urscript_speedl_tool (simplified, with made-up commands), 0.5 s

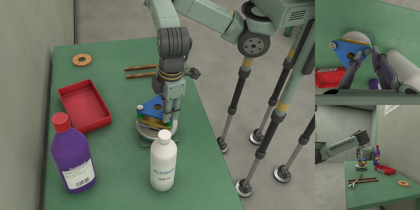R 44 670 599, 0 100 0, 36 0 -93, 26. Base. Camera 816, 1 73 68, 100 -2 0

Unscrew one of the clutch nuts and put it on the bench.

speedl(in_tool([0.005, -0.010, 0.001, 0.00, 0.00, 2.00]), a=5)
rq_move(199)
set_base([0.000, 0.000, 0.000])
